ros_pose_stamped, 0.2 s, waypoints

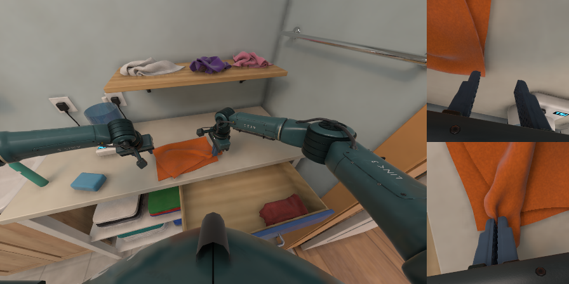R 567 -7 915, 7 18 -98, 91 39 14, 3. L 515 289 971, 44 17 -88, -34 94 1, 45. Base. Head 0 43. Camera 112 0 1405, 73 0 -68, 0 -100 0
right_pose: {position: {x: 0.5665, y: -0.0070, z: 0.9145}, orientation: {x: -0.543, y: -0.834, z: -0.096, w: 0.019}}
right_gripper: {position: 0.0031}
left_pose: {position: {x: 0.5145, y: 0.2889, z: 0.9712}, orientation: {x: -0.166, y: 0.956, z: 0.046, w: 0.238}}
left_gripper: {position: 0.0453}
base: {forward: 0.0000, left: 0.0000, turn_left: 0.000}
head: {pan: -0.001, tilt: 0.749}

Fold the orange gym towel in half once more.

right_pose: {position: {x: 0.5690, y: -0.0003, z: 0.9171}, orientation: {x: -0.542, y: -0.834, z: -0.102, w: 0.018}}
right_gripper: {position: 0.0037}
left_pose: {position: {x: 0.5117, y: 0.2869, z: 0.9704}, orientation: {x: -0.212, y: 0.950, z: 0.029, w: 0.225}}
